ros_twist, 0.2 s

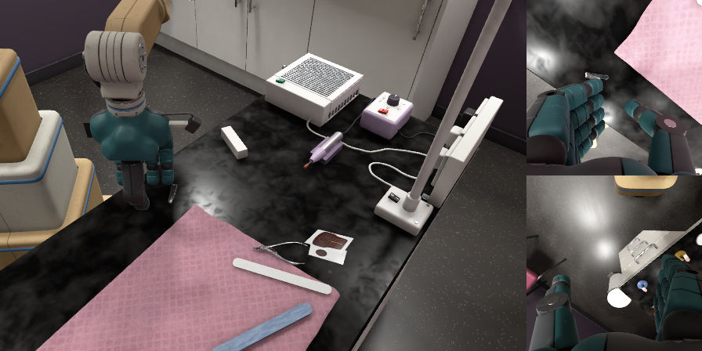R 661 -241 967, 0 0 -100, 0 100 0, 156, tips 0 -96 181, 43 93 184, 14 93 184, -14 93 184, -43 93 184. L 322 403 815, 0 0 -100, 100 -4 0, 38, tips 0 34 180, 43 -30 184, 14 -30 184, -14 -30 184, -43 -30 184. Camera 896 525 1389, -71 13 -69, 13 99 6

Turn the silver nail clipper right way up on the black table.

right_twist: {linear: {x: 0.000, y: 0.000, z: 0.000}, angular: {x: 0.00, y: 0.00, z: 0.00}}
right_gripper: {position: 0.156}
right_thumb: {thumb_x: 0.000, thumb_y: 0.000, thumb_z: 0.000}
right_index: {index_x: 0.000, index_y: 0.000, index_z: 0.000}
right_middle: {middle_x: 0.000, middle_y: 0.000, middle_z: 0.000}
right_ring: {ring_x: 0.000, ring_y: 0.000, ring_z: 0.000}
right_little: {little_x: 0.000, little_y: 0.000, little_z: 0.000}
left_twist: {linear: {x: -0.002, y: 0.011, z: -0.004}, angular: {x: -0.02, y: -0.03, z: -0.30}}
left_gripper: {position: 0.038}
left_thumb: {thumb_x: 0.000, thumb_y: 0.000, thumb_z: 0.000}
left_index: {index_x: 0.000, index_y: 0.000, index_z: 0.000}
left_middle: {middle_x: 0.000, middle_y: 0.000, middle_z: 0.000}
left_ring: {ring_x: 0.000, ring_y: 0.000, ring_z: 0.000}
left_little: {little_x: 0.000, little_y: 0.000, little_z: 0.000}
